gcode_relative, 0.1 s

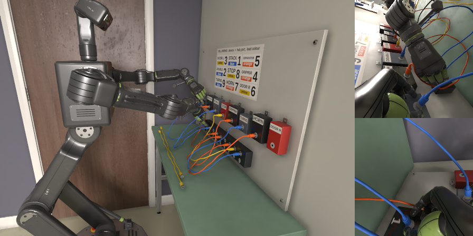R 630 207 110, 67 -4 -74, 6 100 0, 12, tips 15 28 124, 16 65 125, 6 44 74, -10 41 66, -21 39 59. L 634 289 233, 55 -2 -83, 4 100 0, 12, tips 14 -28 124, 15 -65 125, 7 -43 75, -10 -40 66, -21 -39 59. Base. Camera 176 -890 497, 23 93 -29, 97 -24 2

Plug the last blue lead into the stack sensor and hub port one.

T2 G91 G1 X-3.4 Y0.6 Z-2.9 A0.0 B-0.3 C0.3 S10.9
